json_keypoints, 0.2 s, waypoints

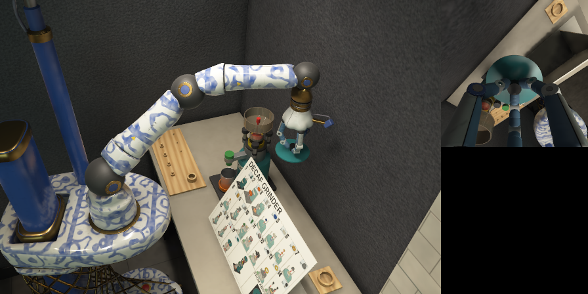R 625 102 1143, 0 -2 -100, -83 -56 1, 17, tips 0 -17 146, 14 8 147, -14 8 146. Base. Camera 323 -790 1957, 6 74 -67, 100 -6 2
{"arm": {"points": [624.5, 104.2, 1263.2, 640.4, 112.3, 1143.1, 609.7, 91.6, 1143.3], "thumb": [0.0, -16.8, 146.4], "index": [14.4, 8.3, 146.6], "middle": [-13.7, 8.1, 146.2]}, "base": [0.0, 0.0, 0.000]}

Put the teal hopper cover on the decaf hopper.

{"arm": {"points": [601.5, 147.8, 1290.1, 611.3, 151.8, 1170.1, 593.2, 139.2, 1170.2], "thumb": [0.0, -8.0, 142.4], "index": [3.1, 1.4, 140.6], "middle": [-3.5, 2.3, 140.5]}, "base": [0.1, 0.0, 0.000]}
